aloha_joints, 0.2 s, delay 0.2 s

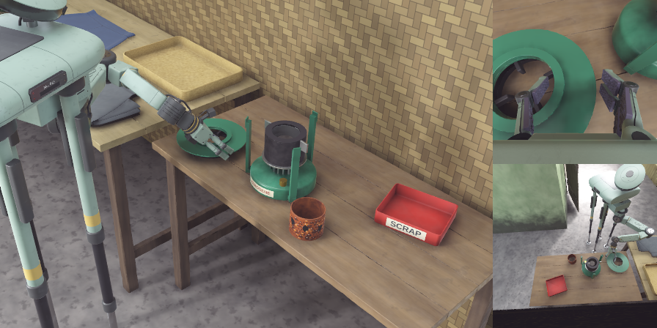R joints -28 88 99 140 141 76 -82, 588 -309 792, 54 -42 -73, -61 -79 0, 88. Torso joints 599. Base. Camera -887 -1108 1901, 74 35 -58, 44 -90 2
[-0.493, 1.544, 1.722, 2.450, 2.456, 1.331, -1.429, 0.74, 0.599, 0.000, 0.000, 0.000]

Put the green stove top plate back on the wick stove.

[-0.492, 1.535, 1.739, 2.446, 2.476, 1.327, -1.430, 0.51, 0.599, 0.000, 0.000, 0.000]
